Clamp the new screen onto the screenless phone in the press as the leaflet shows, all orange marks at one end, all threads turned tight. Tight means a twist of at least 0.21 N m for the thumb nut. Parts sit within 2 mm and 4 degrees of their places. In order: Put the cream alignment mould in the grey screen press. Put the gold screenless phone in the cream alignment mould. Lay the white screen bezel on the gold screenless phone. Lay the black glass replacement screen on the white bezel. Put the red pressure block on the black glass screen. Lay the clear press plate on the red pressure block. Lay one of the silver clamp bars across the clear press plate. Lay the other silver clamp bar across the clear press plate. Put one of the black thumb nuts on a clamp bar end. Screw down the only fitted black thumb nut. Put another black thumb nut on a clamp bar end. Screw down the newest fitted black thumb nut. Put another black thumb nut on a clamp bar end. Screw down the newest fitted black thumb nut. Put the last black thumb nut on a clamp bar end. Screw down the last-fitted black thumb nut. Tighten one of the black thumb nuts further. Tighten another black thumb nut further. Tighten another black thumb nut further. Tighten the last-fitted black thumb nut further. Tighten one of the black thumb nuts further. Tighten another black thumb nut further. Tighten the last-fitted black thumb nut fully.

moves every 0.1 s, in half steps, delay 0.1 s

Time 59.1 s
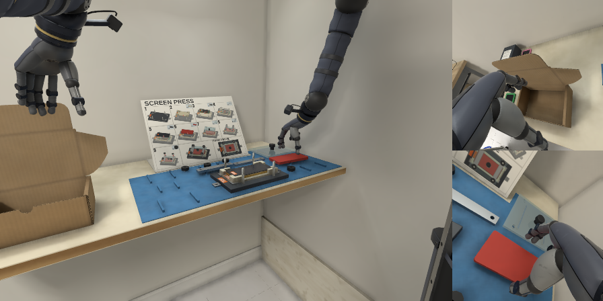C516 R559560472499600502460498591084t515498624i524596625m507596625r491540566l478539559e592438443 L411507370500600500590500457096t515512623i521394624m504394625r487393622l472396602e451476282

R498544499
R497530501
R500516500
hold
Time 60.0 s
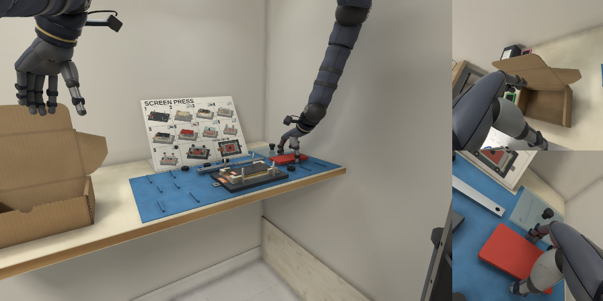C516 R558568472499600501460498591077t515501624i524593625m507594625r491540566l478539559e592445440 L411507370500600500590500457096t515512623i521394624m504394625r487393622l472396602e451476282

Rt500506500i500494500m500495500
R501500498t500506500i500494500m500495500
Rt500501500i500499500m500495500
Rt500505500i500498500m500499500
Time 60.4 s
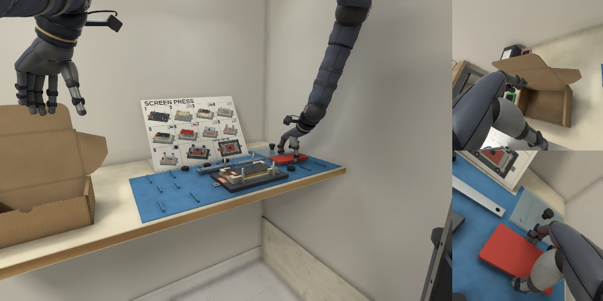C516 R558568472499600502460498591068t515505624i524589625m507588625r491540566l478539559e592445440 L411507370500600500590500457096t515512623i521394624m504394625r487393622l472396602e451476282

Rt500510501i499495501m500497500r500500498l500500499
Rt500515500i499493501m499495500r500500497l501500497
Ri499492500m499494499
Rt501514499r500500497l501501497
Rr499500497
Rl500500498
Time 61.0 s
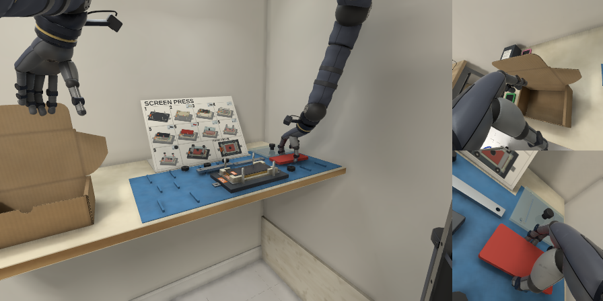C516 R558568472499600501460499591066t515507624i524588625m506588625r490540561l479540555e592445440 L411507370500600500590500457096t515512623i521394624m504394625r487393622l472396602e451476282

Rm500494500r500500497l500500498
hold
R498482499r500501497l500501498
R497450498
R486426488
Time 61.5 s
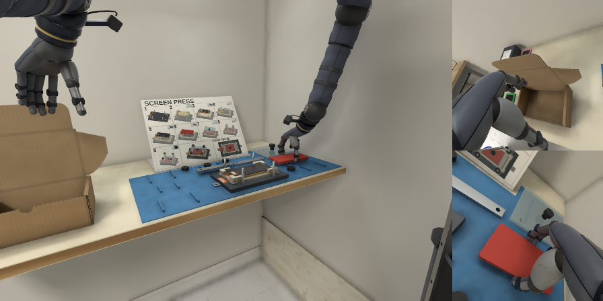C516 R558565472499600501460499591066t515507624i524588625m506588625r490541558l479541553e592440442 L411507370500600500590500457096t515512623i521394624m504394625r487393622l472396602e451476282

R465418469500498500500r500501498l500501498
R446434451500496500500
R429464437
R421488427500496500500t500514499r499502499
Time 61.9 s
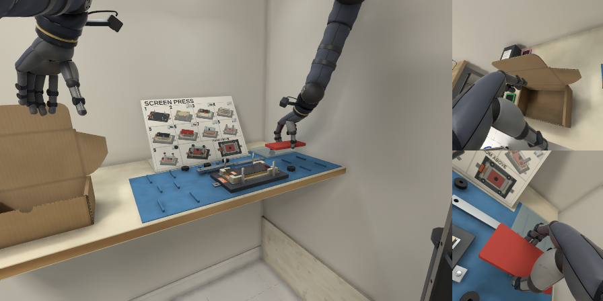C516 R549550464500600502458498591066t515507624i524588625m506588625r490542556l478542551e591430445 L411507370500600500590500457096t515512623i521394624m504394625r487393622l472396602e451476282

R418498428
R420500429497496501500
R420500426497496501500
R418498425500496500500e475562490
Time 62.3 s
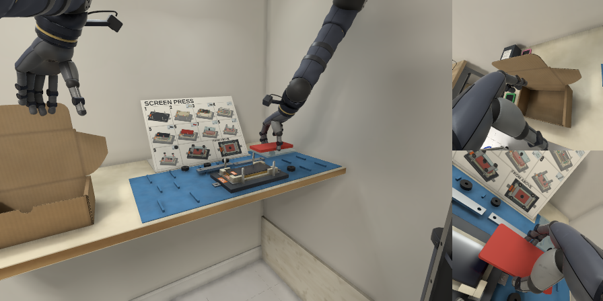C516 R532550448500600501456499590066t515507624i524588625m506588625r490543555l478542551e590441443 L411507371500600500590500457096t515512623i521394624m504394625r487393622l472396602e451476282

R418500425500496500500
R429516437500496500500
R452542457
R472552476
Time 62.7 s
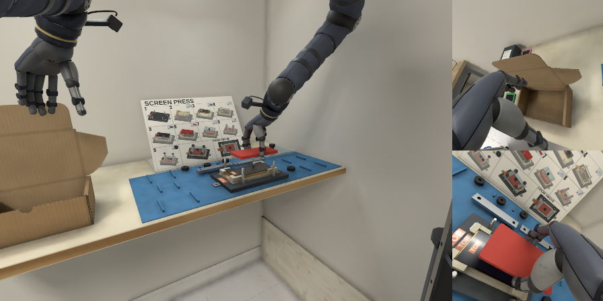C516 R516552433500600501453499588066t515507624i524588625m506588625r489543555l478542551e583456439 L411507370500600500590500457096t515512623i521394624m504394625r487393622l472396602e451476282

R491542489
R499524497
hold
hold
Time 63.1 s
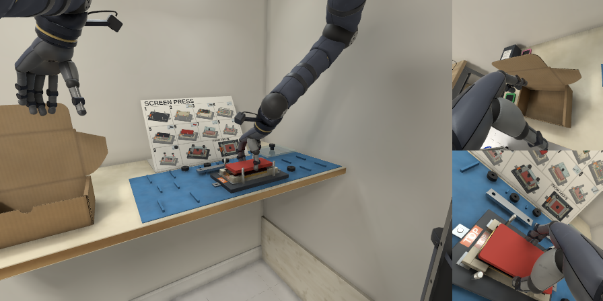C516 R513560431500600501453499588066t515507624i524588625m506588625r489543555l478542551e581462436 L411507370500600500590500457096t515512623i521394624m504394625r487393622l472396602e451476282

hold
R499502502501500496500
R496506502501500491500
R497508501502502494500
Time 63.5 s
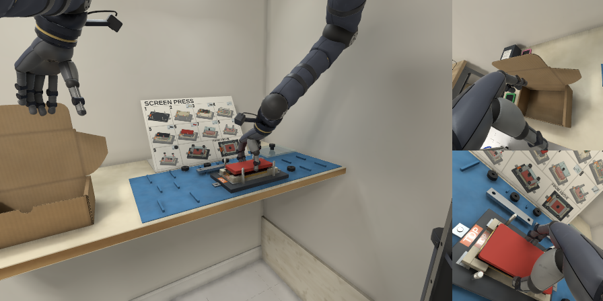C516 R513561431502600501453500588066t515507624i524588625m506588625r489543555l478542551e580463436 L411507370500600500590500457096t515512623i521394624m504394625r487393622l472396602e451476282

R500508500
R500508500
R500506500
R500504500
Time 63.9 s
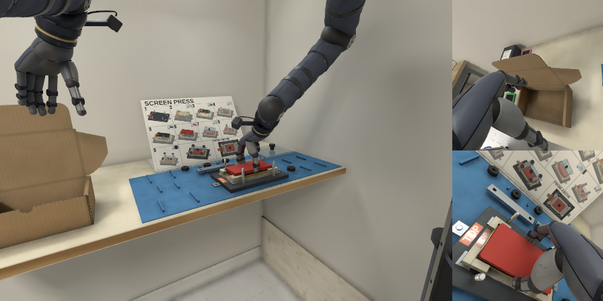C516 R513563431504600502454500589066t514507624i524588625m506588625r489543555l478542551e580464435 L411507370500600500590500457096t515512623i521394624m504394625r487393622l472396602e451476282

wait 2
Rt502511500i500495500m500496499
Rt501504500i500498500m500499500
Rt500499500i500501500m500501500
R500502500t500498500i500502500m500502500
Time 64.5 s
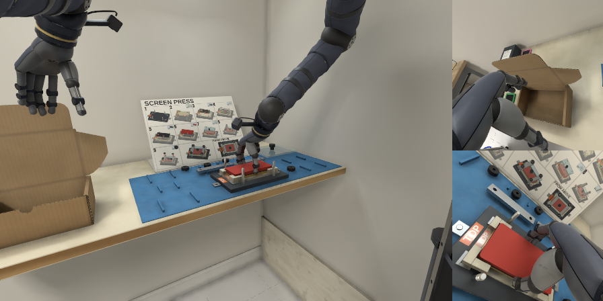C516 R513563431504600502454500589068t515506624i524588625m506589625r489543555l478542551e580464435 L411507370500600500590500457096t515512623i521394624m504394625r487393622l472396602e451476282

Rt500497500i500503500m500503500
Rt500496500i500504500m500504500
Rt500492500i500506500m500506500r500498504l500498504
Rt500494500l500499503
Rr500498507l501498506
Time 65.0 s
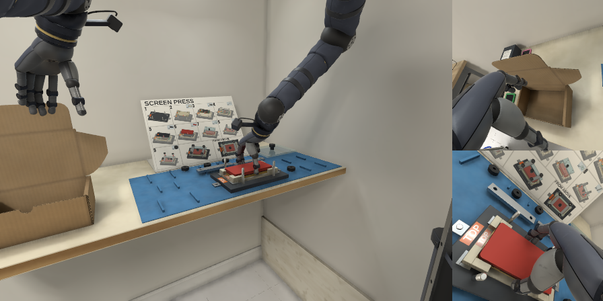C516 R513563431504600502454500589081t514499624i524595625m506595625r490542558l478541553e580464435 L411507370500600500590500457096t515512623i521394624m504394625r487393622l472396602e451476282

Rr500500504l501500503
Rr500500502l500500503
Rr500500502l500500502
hold
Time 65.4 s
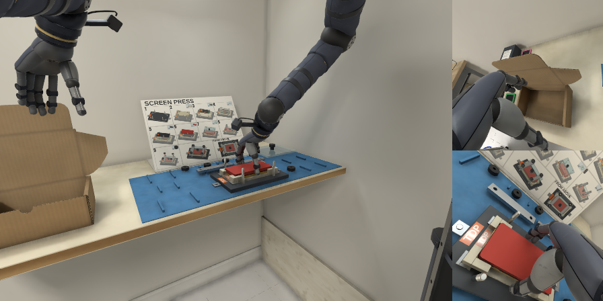C516 R513563431504600502454500589084t514497624i524596625m506596625r490541563l478540558e580464435 L411507370500600500590500457096t515512623i521394624m504394625r487393622l472396602e451476282

Rr500500502
Rr500500502l501500501
R500494500t501506500i500495500m500496500r500499502l501499501
R500470500t501514500i500487500m500488500
R502444504t500513500i500487500m500488500e508460524
R514440526t500513500i500487500m500488500
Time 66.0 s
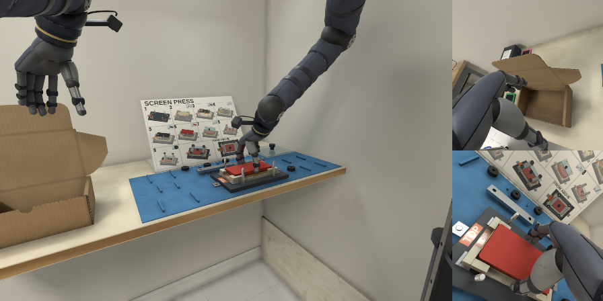C516 R513559432504600502454500589067t515506624i524587625m506589625r490540566l479539559e581460438 L411507370500600500590500457096t515512623i521394624m504394625r487393622l472396602e451476282

R526448554t500505500i500495500m500495500
R539470575t500504500i500496500m500495500
R543490587499498502500t500499500i500499500m500499500
R545500591t500508499i500495499m500495499r500500499l500501499
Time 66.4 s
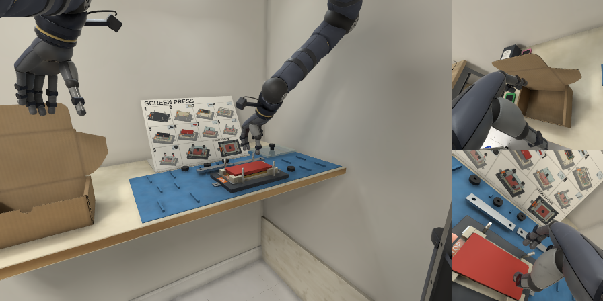C516 R519550445504600502454500589050t515514624i524579625m506580625r490540566l479539559e586446443 L411507370500600500590500457096t515512623i521394624m504394625r487393622l472396602e451476282

R544500592499500502500t500502500i500499500m500498500r501500500l500501500
R544500592499500502500t500508499i500496500m500496499r500500499
R545500591t500498501i500502501m500500501r500500501l500500501
R545498591499500502500i500501500
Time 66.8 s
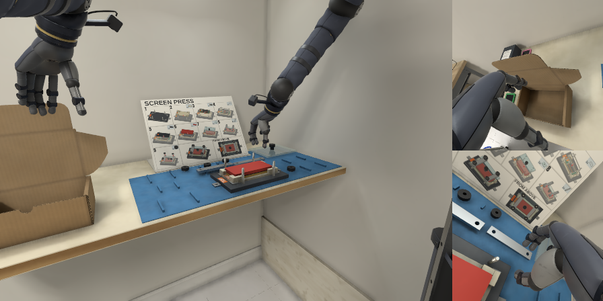C516 R529550465502600501453500588041t515520624i524575625m506576625r490540565l479540559e588437445 L411507370500600500590500457096t515512623i521394624m504394625r487393622l472396602e451476282

R545498591i500502500
R544498592501500503500t500499500
R543500590
R545502591
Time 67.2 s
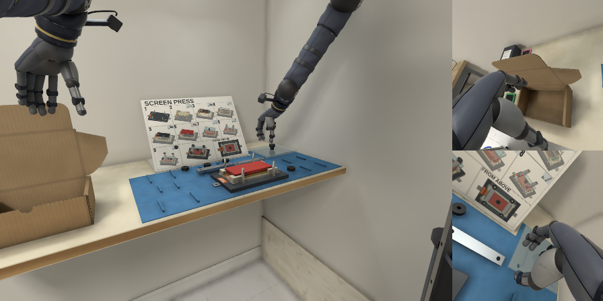C516 R538550485501600500453500588046t515516625i524577625m506577626r490540566l478539560e589434445 L411507370500600500590500457096t515512623i521394624m504394625r487393622l472396602e451476282

R541506589499500502500
R534516574
R526524554
R513518528
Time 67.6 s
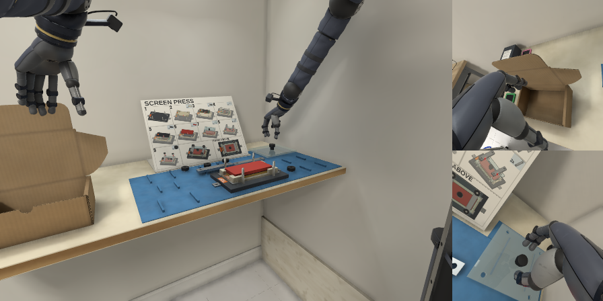C516 R547552503500600499453501588046t515516624i524577625m506577626r490540566l478539560e587441444 L411507370500600500590500457096t515512623i521394624m504394625r487393622l472396602e451476282

R504506508
hold
hold
R497522501
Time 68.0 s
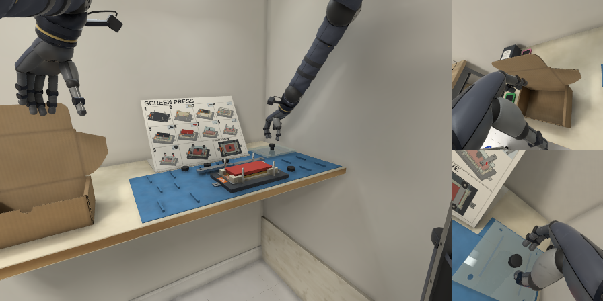C516 R548554505500600500453500588046t515516624i524577625m506577626r490540566l478539560e586443444 L411507370500600500590500457096t515512623i521394624m504394625r487393622l472396602e451476282

R498544503
R497544501500498500500
R500532500
R501516498
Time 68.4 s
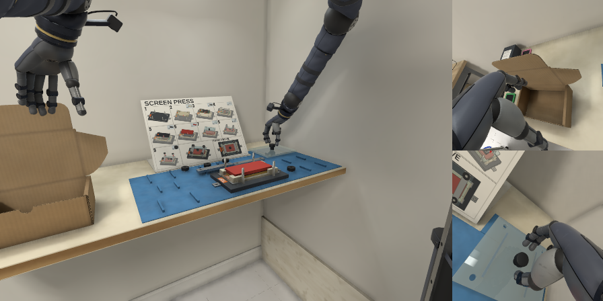C516 R548562505500600499452500588046t515516624i524577625m506577626r490540566l478539560e583452441 L411507371500600500590500457096t515512623i521394624m504394625r487393622l472396602e451476282

hold
R500498500
hold
Rt500505500i500496500m500495500
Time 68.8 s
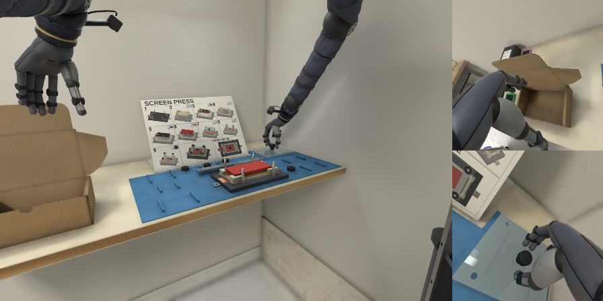C516 R548563505500600500452500588046t515516624i524577625m506577626r490540566l478539560e583453441 L411507370500600500590500457096t515512623i521394624m504394625r487393622l472396602e451476282

Ri500495500m500494500
Rt500505500i500495500m500494500
Rt500504500i500495500m500494500
Rt500504500i500495500m500494500
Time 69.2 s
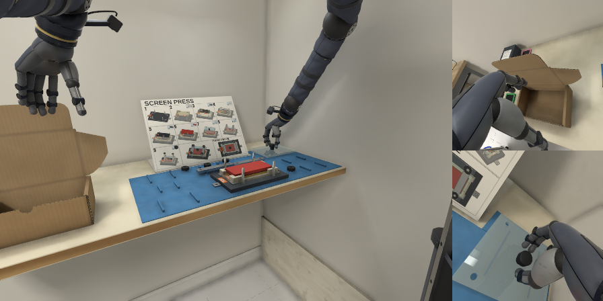C516 R548563505500600500452500588035t515521625i524572625m506571626r490540566l478539560e583453441 L411507370500600500590500457096t515512623i521394624m504394625r487393622l472396602e451476282

Rt500504500i500495500m500494500
Rt500505500i500495500m500494499
Rt500505500i500495500m500497499
Rt500505500i500495500m500499499
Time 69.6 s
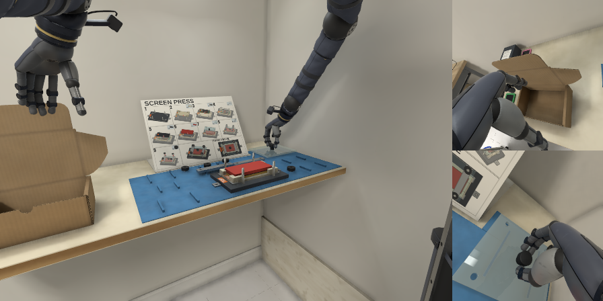C516 R548563505500600500452500588024t515526625i524565625m506565626r490540566l478539560e583453441 L411507370500600500590500457096t515512623i521394624m504394625r487393622l472396602e451476282

Rt499500500i500498500
Rt500511497i499496499m500494498r500500498l501500499
R500500500t501519494i498492497m500489496r500500497l501500497
Rt502520494i498491497r500500497
Rt502520494i499490497m499489496r500500497l501500497
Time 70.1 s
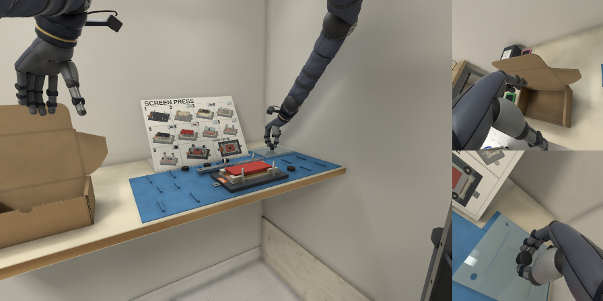C516 R548563505500600500452500588020t515529624i523563625m507564625r490540564l479539558e583453441 L411507370500600500590500457096t515512623i521394624m504394625r487393622l472396602e451476282

Rr500500497
Rr500500497l500500498
Rr500500497l500500498
R500494500
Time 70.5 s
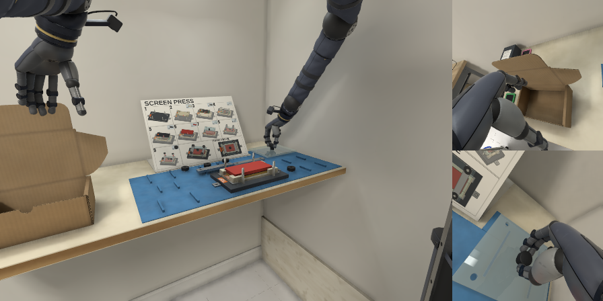C516 R548563505500600500452500588019t515529624i524563625m506563625r490540561l479540555e583453441 L411507370500600500590500457096t515512623i521394624m504394625r487393622l472396602e451476282

R501470498r500501497l500501498
R499442494t502522493m500489496l500501498
R490424476t502525491i498489496m500488495l500501498
R478424451t503527490i498487496m500486495r500501499e520404521
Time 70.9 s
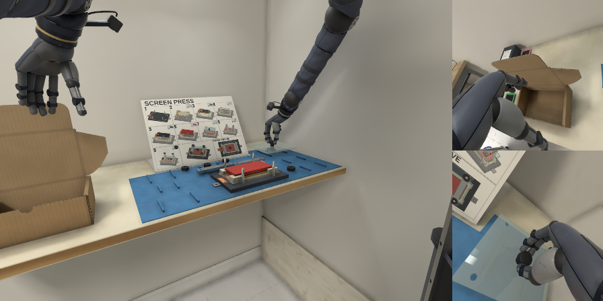C516 R547555505500600500452500588019t515529624i524563625m506564625r490540558l479541553e587441444 L411507371500600500590500457096t515512623i521394624m504394625r487393622l472396602e451476282

R469446428t503528489i497487495m499485494l500501499
R462472416r500501499l500501499
R458492409m499485493r499501499
R457496410
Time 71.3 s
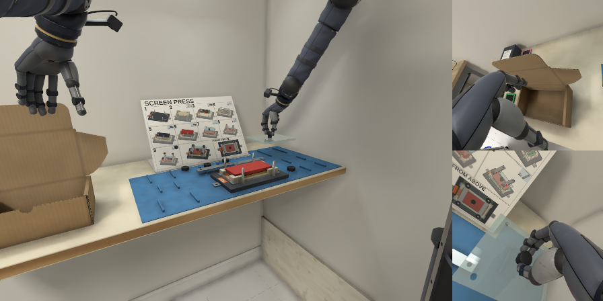C516 R540545489500600500452500588019t515530624i523563625m506564626r490541557l478542551e589430446 L411507370500600500590500457096t515512623i521394624m504394625r487393622l472396602e451476282

R457498410
R457498410r500501499
R456498408
R456496408
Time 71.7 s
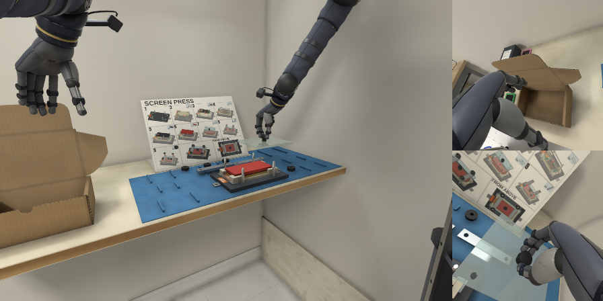C516 R531545469500600500452500588019t515530624i523563625m506564626r490542556l478542551e589432446 L411507371500600500590500457096t515512623i521394624m504394625r487393622l472396602e451476282

R455496409
R457498410
R457498410
R457498410
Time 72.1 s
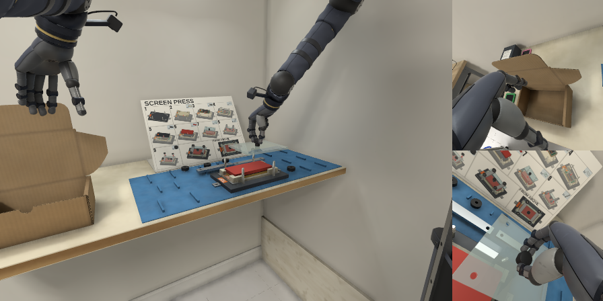C516 R521545449500600500452500588019t516530624i523563625m506564626r490543556l478542551e587441444 L411507370500600500590500457096t515512623i521394624m504394625r487393622l472396602e451476282

R460498417
R468498430e481546489
R480508458e484532492
R493516486
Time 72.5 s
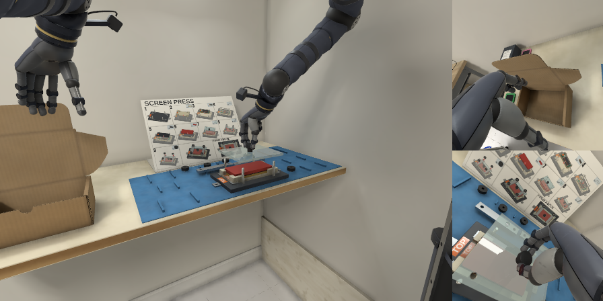C516 R513545432500600500452500588019t516530624i523563625m506563626r490543556l478542551e584451441 L411507370500600500590500457096t515512623i521394624m504394625r487393622l472396602e451476282

R501512498
Rt502527489r500501500
hold
hold
